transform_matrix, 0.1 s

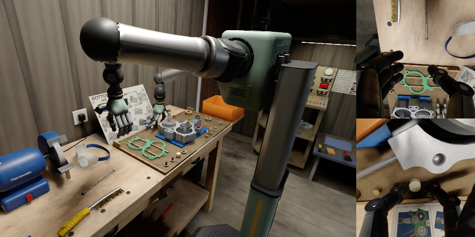R 639 -98 40, 0 0 -100, -1 100 0, 18, tips 0 -20 145, 23 102 129, 0 16 147, -23 100 132. L 451 371 232, -1 0 -100, 100 -1 -1, 42, tips 0 31 144, 23 -30 146, 0 -29 146, -23 -29 146. Base. Camera -198 833 632, 54 -74 -40, -80 -60 4
right matrix: -1.000 -0.009 0.000 0.639 -0.009 1.000 0.001 -0.098 0.000 0.001 -1.000 0.040; gripper: 0.018; thumb: 0.000 -0.020 0.145; index: 0.023 0.102 0.129; middle: 0.000 0.016 0.147; ring: -0.023 0.100 0.132
left matrix: 0.005 1.000 -0.006 0.451 1.000 -0.006 -0.002 0.371 -0.002 -0.006 -1.000 0.232; gripper: 0.042; thumb: 0.000 0.031 0.144; index: 0.023 -0.030 0.146; middle: 0.000 -0.029 0.146; ring: -0.023 -0.029 0.146
base: 0.000 0.000 0.000

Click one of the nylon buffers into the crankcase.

right matrix: -1.000 -0.009 -0.001 0.639 -0.009 1.000 0.000 -0.098 0.001 0.000 -1.000 0.039; gripper: 0.001; thumb: 0.000 -0.008 0.141; index: 0.023 0.096 0.134; middle: 0.000 -0.002 0.139; ring: -0.023 0.096 0.135
left matrix: 0.005 1.000 -0.006 0.451 1.000 -0.005 0.000 0.371 0.000 -0.006 -1.000 0.232; index: 0.023 -0.029 0.146
